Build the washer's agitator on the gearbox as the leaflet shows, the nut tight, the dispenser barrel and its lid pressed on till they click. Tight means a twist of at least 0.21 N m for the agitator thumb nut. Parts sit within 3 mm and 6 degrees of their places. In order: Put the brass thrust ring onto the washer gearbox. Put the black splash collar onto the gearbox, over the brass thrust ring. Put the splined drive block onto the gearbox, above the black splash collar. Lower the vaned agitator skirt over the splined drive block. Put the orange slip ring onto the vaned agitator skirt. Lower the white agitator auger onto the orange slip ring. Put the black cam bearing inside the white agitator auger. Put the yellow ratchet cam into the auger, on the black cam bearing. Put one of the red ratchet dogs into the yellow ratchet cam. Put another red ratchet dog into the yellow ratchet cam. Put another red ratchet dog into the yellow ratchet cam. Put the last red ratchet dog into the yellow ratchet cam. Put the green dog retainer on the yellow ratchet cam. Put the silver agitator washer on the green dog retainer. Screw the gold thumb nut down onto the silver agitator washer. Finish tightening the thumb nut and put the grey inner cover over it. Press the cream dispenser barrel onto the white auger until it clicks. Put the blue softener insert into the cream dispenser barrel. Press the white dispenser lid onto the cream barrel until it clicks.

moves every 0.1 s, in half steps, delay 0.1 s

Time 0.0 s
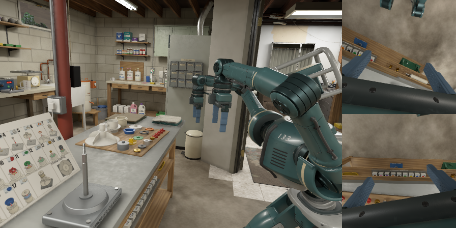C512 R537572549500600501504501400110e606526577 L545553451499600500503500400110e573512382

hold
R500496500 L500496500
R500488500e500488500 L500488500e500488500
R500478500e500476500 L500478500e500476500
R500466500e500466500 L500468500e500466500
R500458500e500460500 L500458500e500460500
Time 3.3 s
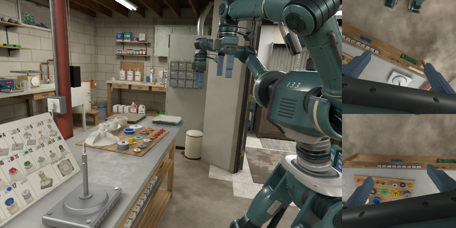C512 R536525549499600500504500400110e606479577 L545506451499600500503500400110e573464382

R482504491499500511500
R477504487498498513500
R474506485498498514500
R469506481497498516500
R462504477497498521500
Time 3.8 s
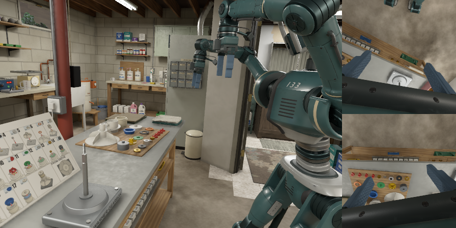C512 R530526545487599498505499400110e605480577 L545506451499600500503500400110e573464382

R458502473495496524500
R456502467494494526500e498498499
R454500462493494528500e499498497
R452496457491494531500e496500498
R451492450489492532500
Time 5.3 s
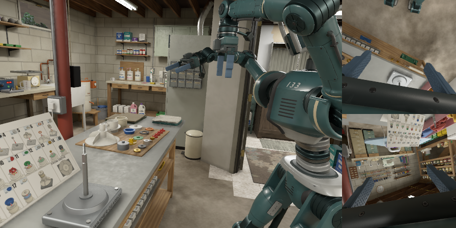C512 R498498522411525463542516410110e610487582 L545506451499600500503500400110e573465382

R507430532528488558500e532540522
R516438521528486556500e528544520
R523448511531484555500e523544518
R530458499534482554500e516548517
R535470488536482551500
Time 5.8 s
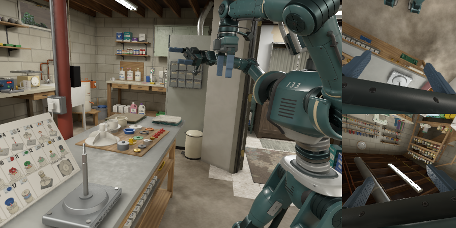C512 R503484526412492452536556425110e617498587 L545506451499600500503500400110e573464382

R536484480539480548500
R538496472542480547500e499548511
R540508464543480543500e497548510
R541518457543478539500e492546507
R539530452546478538500e488542506
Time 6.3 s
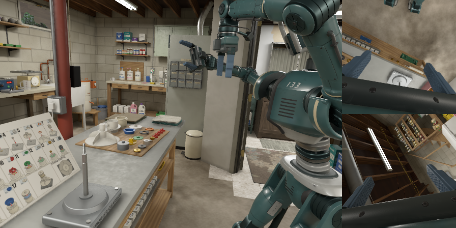C512 R514484518431481431515590460110e617511590 L545506451499600500503500400110e573464382

R536542449548478539500e479542506
R534550448549476537500e477540502
R532558449551476533500e473534500
R525566452551478532500e471532499
R522568455550480529500e469526496 Le498498499
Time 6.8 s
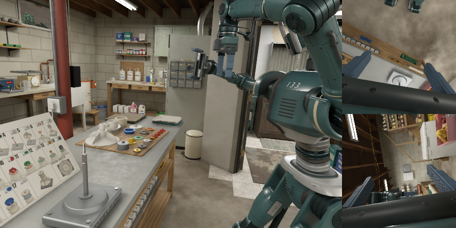C512 R523499504452498412485599505110e610522590 L545505451499600500503500400110e573464382

R517570460550482529500e468522498
R511570468550482529500e467518495
R506570474551484527500e467512495
R499566479550486524500e465508494
R496562485549488524500
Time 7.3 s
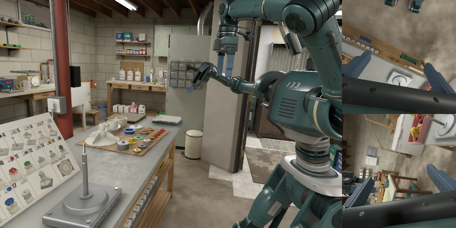C512 R525519496464533413455576547110e601526588 L545506451499600500503500400110e573465382

R491556491547490523500
R488552497545490522500e469500491
R484546501543492521500e472496493
R482538505541494520500e469496490
R481532507538496518500e475496492
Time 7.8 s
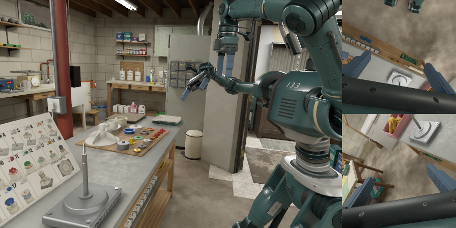C512 R522531495461556427439544566110e592526586 L545506451499600500503500400110e573465382

R480526508533498518500e478496491
R480520508532498517500e478494491
R481516511529498514500e481492493
R481512511525500512500e485490495
R484508510521500512500
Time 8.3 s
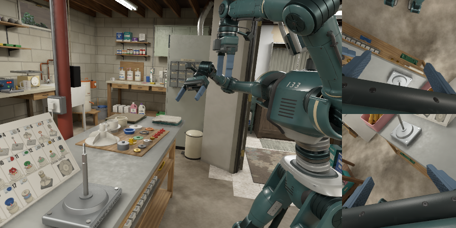C512 R516537498452568444433514573110e587524583 L545506451499600500503500400110e573464382

R488504507517500511500
R490504506514500507500
R493502505511500505500
R494500504
R497500501502500501500
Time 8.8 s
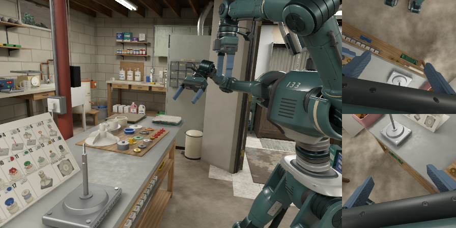C512 R514537500448571452433500574110e584524582 L545506451499600500503500400110e572464382

hold
hold
L498508504501484494460
L494520508502464487460
L489530513504446482462
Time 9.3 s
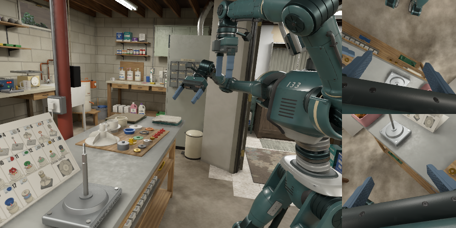C512 R514537500448571452433500574110e584524582 L544508452506600502521501402092e571465383

L489534514506434478500e488508506
L487538518509428478500e492510498
L485538522513426477500e493512488
L482538523519424480500
R500500500 L482538523521424484500
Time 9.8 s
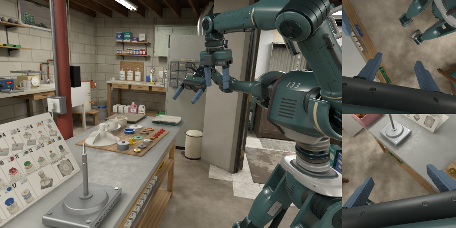C512 R514537500448571452433500574110e584524582 L541518457518596521575500433068e569468381

L481540522522426486500
L478538523523424489500e513502464
L475536524524424492500e522492468
L473536523526424497500e527484475
L471536519526424501500e534474490
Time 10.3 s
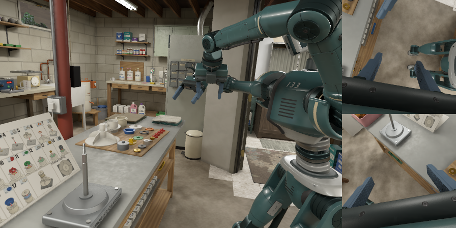C512 R514537500448571452433500574110e584524582 L533530464497585552600500506068e572468372

L469536518526424506500e542458514
L469534518524426510500e554438553
L471530515522432510500e565426596
L476524508517444511500e564438611
L480516504514458509500
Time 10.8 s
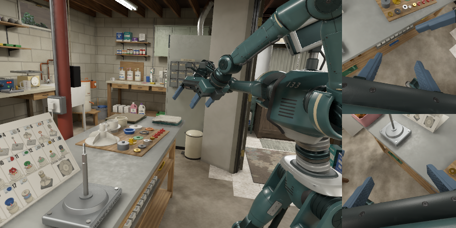C512 R514537500448571452433500574110e584524582 L527538467460573554580500559068e587453389

L488508501506478505500
hold
hold
hold
hold
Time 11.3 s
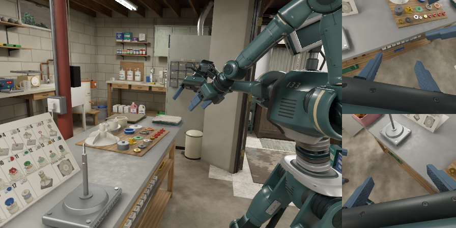C512 R514537500448571452433500574110e584524582 L525539467453571552574500567068e591451397

B506497496
B516491490
B527483482
B537477476
B544473471
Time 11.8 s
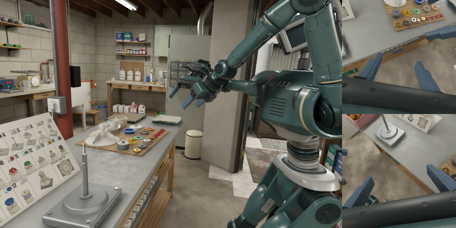C512 R505537512445571455437500577110e580524591 L515539479455571555578500563068e577451405

B549469467
B553467465
L498500504 B553467465
B551468466
B546471469
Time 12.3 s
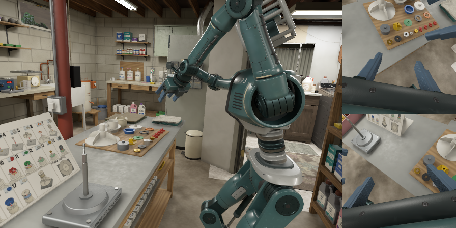C512 R485538546440571462447500585110e570524614 L491539512463571560585500552068e543451431

B540475473
B532480478
B522487485
B511494493
hold
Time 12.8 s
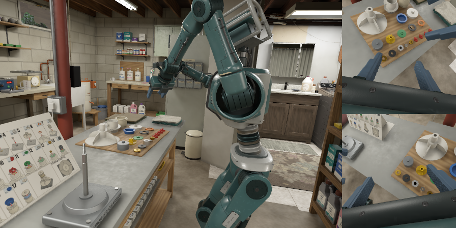C512 R476538566438571467453501588110e566524628 L479539532468571562589500546068e525451447

hold
hold
hold
hold
hold
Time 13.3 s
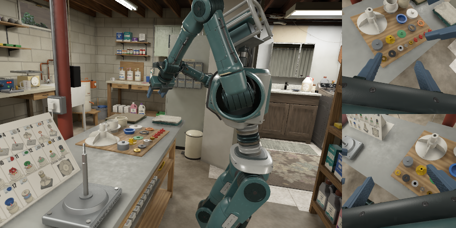C512 R477538565438571467453500588110e566524628 L480539531467571562589500546068e526451446

R501498503 L499504502
R501488516 L493522510
R502476532 L483544521
R504472538 L475568534
R503474535 L469588545
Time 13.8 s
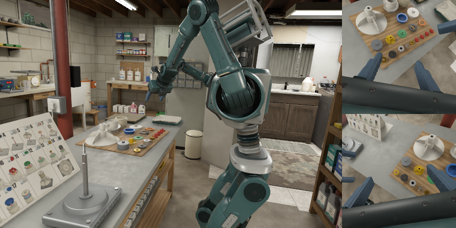C512 R477533571438571467453500588110e568523628 L476548536467571562589500546068e521455456

R501484521 L465600550e443564581
L465602550e428580561
R500500500 L465602550e423590545
L463602549e426598538
L465604550e434608535
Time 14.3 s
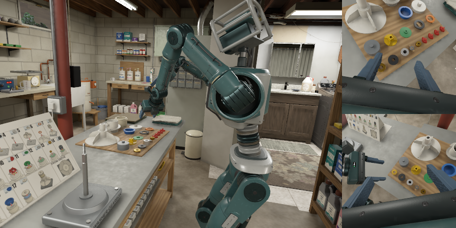C512 R477531573438571467453500588110e569522628 L467575549468571563589500546068e502477472

L466604548e446612529
L471604542502498501500e456614523
L476600531e464610514
L488582516e475590506
L495560506499500502500e485564499
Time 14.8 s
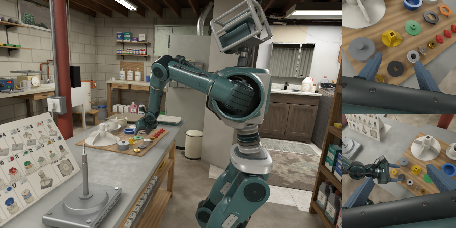C512 R477531573438571467453500588110e569522628 L460602559467571563588499547068e491506477

L497530501e492534498
L500508500e498508499
Le498502499
hold
hold
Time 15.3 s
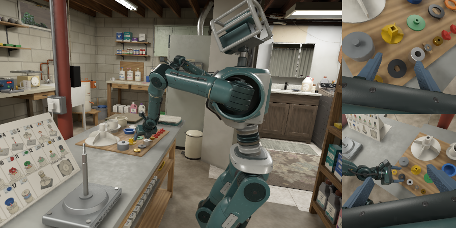C512 R477531573438571467453500588110e569522628 L460606559466570563588500547068e489510477

L504516502
L505532503499500497500e493536497
L505542503e491546491
L502540501e492546489
L502532501
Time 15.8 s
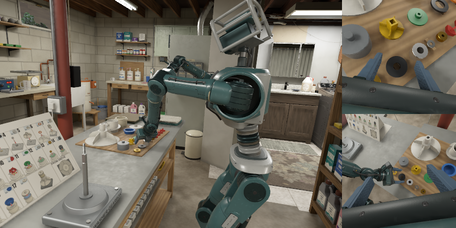C512 R477531573438571467453500588110e569523628 L461615560467571562588499547068e488519476

L500524500
hold
L500504500
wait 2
L500500500500500500460
L500500500500500500460
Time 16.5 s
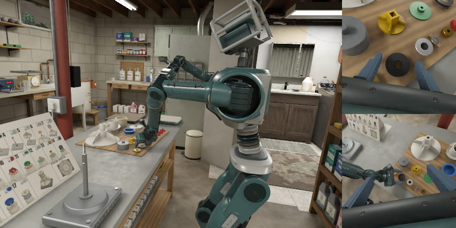C512 R477531573438571467453500588110e569523628 L461617560467571562588500547068e488523476

L500500500500500500460
L500500500500500500460
L500500500500500500460
L500500500500500500490
L500496500500500500490
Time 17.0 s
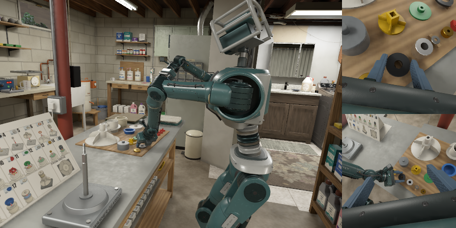C512 R477531573438571467453500588110e569523628 L461617560467571562588500547047e488523476

L500478500500500500490e497482492
L500462500e493474483
L500470500e491488482
L500490500e488512474
Le486530469
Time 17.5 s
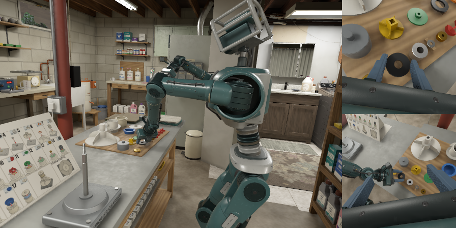C512 R478531573438571467453500588110e569522628 L461611560467571562588500547047e486520472

L500500500e486536464
Le489538468
Le492540467
L499500502502500501500e494546466
Le497554465
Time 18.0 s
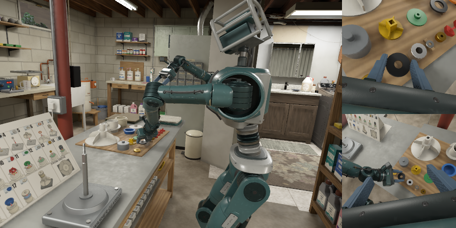C512 R477531573438571467453500588110e569522628 L461611560467571562588500547047e483531463

L502500501e500556467
R500500500500500500460 Le504556469
R493516492500500500460 L496472485500502500500e495520464
R485542480500500500460 L488434465e482468449
R475572464500500500460 L478418436500502500500e477438429
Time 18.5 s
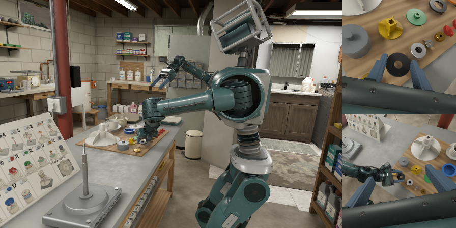C512 R476534572438571467453500588095e568524628 L460607558467571562588500547047e482537452

R467594453500500500466 L473428409500504500500e482434405
R461606448 L469436394
R460610445 L469438389501504498500
R462610446 L468438391
R462612446 L468436391500504500500
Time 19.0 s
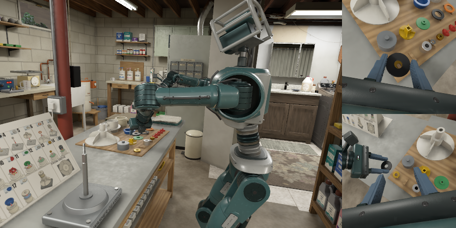C512 R466564557438571467453500588057e556535624 L451586528469570564590500544047e481519424

R462612446 L468436391500504500500
R462610446e451554463 L468436391e540458404
R464612451502500501500e457554459 L470442401501502498500e542474414
R469610458e466556459 L480466439e527482453
R481580475 L493490479498502499500
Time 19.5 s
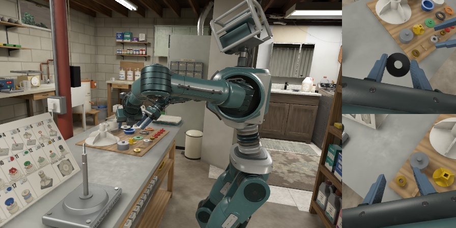C512 R457591544438571467453500588057e544550613 L444571503470570565591499542047e490508402

R492532494
hold
hold
L500500500
hold
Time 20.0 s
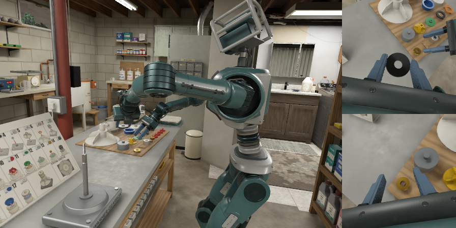C512 R455599542438571467453500588057e543552611 L444571503471571564591499541047e490508402

R500500500 L491492500503496504500
L463472498512490512500
L438454495519484520500
L435444493521484521500
L439440493523486522500
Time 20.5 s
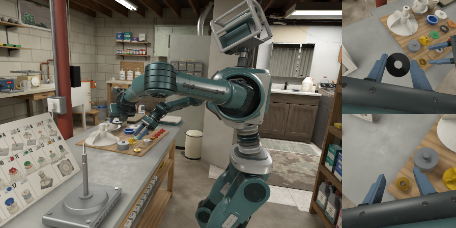C512 R455599542438571467453500588057e543552611 L433562502457559568586505550047e492508400

L448440493524490520500
L457442493523494518500
L464442492521498517500
L470442492519500516500
L478446491519502516500e506494492
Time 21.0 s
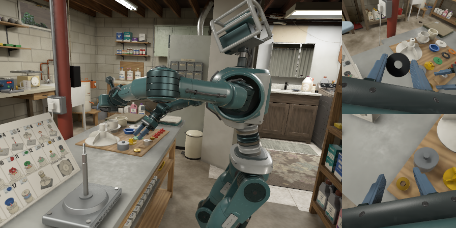C512 R455599542438571467453500588057e543552611 L422546500445536576583509556047e493511396

L484450492518506513500e506478496
L490454493514508511500e506462501
L495460491511510510500e510454503
L500464491510512507500
L503472488507512503500
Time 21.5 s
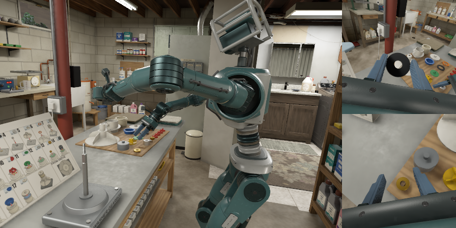C512 R455599542438571467453500588057e543552611 L420534497449520584586510550047e496502397

L506478487503512504500
L509484486499514502500
L510492485498514499500e508472506
L511498483495514497500e507478503
L512506479491512496500e509476504
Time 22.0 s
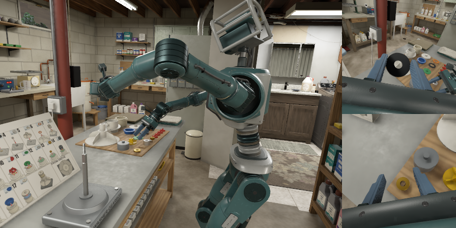C512 R455599542438571467453500588057e543552611 L422530493460520590592511538047e498493398

L511510477490512493500e508474506
L509516471486510491500e507482503
L507522468483508489500e509490495
L507528463481506489500e507500490
L503530457478502490500e508502488
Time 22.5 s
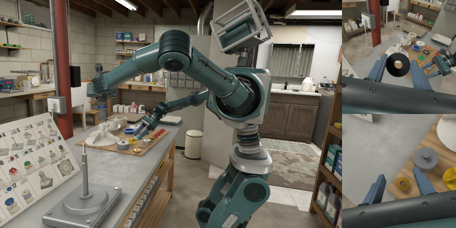C512 R455599542438571467453500588057e543552611 L425536484471537588596507529047e500489398

L501534452476500486500e508502488
L498536448474496485500e508502488
L495538442472492484500e508502488
L494538435470490483500e508504488
L491538427469486485500e508502488
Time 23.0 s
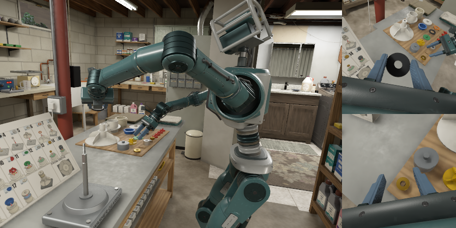C512 R455599542438571467453500588057e543552611 L424545469473560575595501533047e503490394

L490532433473486487500e507502490
L496518462484492492500e502502496
hold
hold
hold
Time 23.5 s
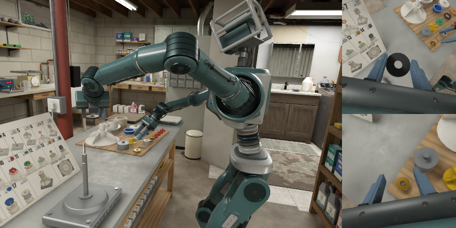C512 R455599542438571467453500588057e543552611 L423549460472571565592500539047e504491393

L500500500
Le499518488
Le499534479
Le499540479
Le500538482
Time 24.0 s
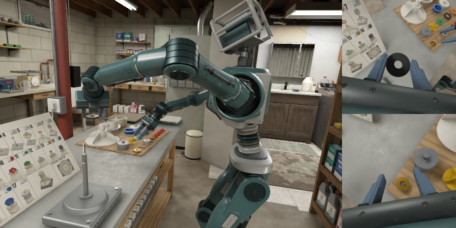C512 R455599542438571467453500588057e543552611 L423549460472571565592500539047e504496389

Le499540484
Le498540486
L500500500e496538489
Le498538490
Le497540492
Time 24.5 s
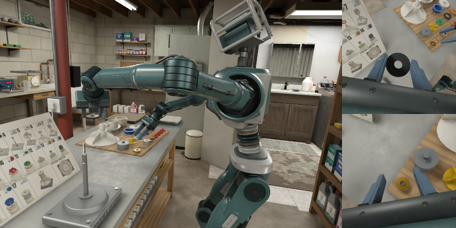C512 R455599542438571467453500588057e543552611 L423549460472571565592500539047e503507386

Le499538493
Le495536497
Le496534498
Le496534500
Le496540500
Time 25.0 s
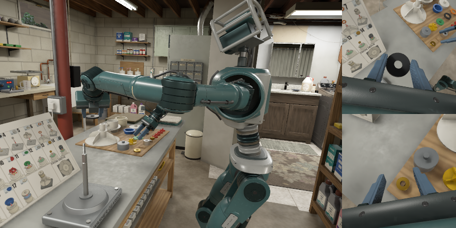C512 R455599542438571467453500588057e543552611 L423549460472570565592500539047e502517385

Le495536502
Le493534505
Re501502498 L499498502499502502500e495538506
Le493548510
hold
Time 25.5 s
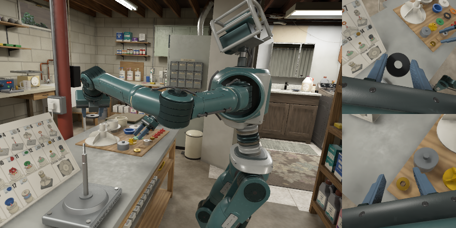C512 R455599542438571467453500588057e543553611 L423550460472571565592500539047e501527386

hold
hold
hold
hold
R500512500500498500500
R498526499
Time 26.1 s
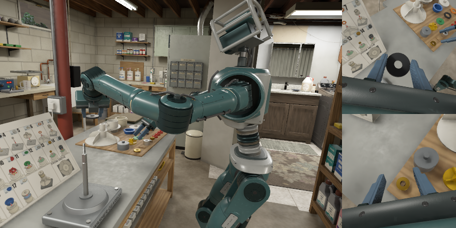C512 R455599542438571467453500588057e543553611 L423550460472571565592500539047e501528386

R499532497
R500528500
R502518501
hold
R500500500
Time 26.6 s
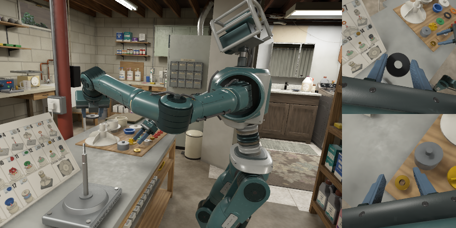C512 R455605542438571466452500588057e544556610 L423549460472570565592501539047e501528386

hold
R500502500
R500516500497500501500
R501534498
R501542498
R501542498e498514490
